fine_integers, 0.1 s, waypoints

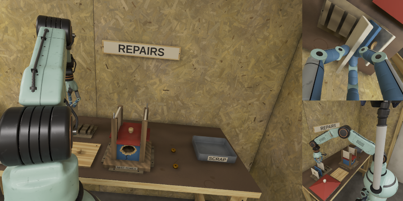R 574 223 173, 0 -4 -100, 1 100 -4, 4, tips 0 -15 146, 4 5 145, -7 5 144. Base. Camera -339 -224 610, 93 -1 -37, 3 -100 9
57401,22286,17264,124,31367,-569,363,0,-1483,14587,430,469,14549,-669,483,14407,0,0,0

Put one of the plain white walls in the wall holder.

57357,22274,14699,368,31327,-529,0,0,92,13786,-1082,-652,13430,856,-486,13338,14,-6,-4
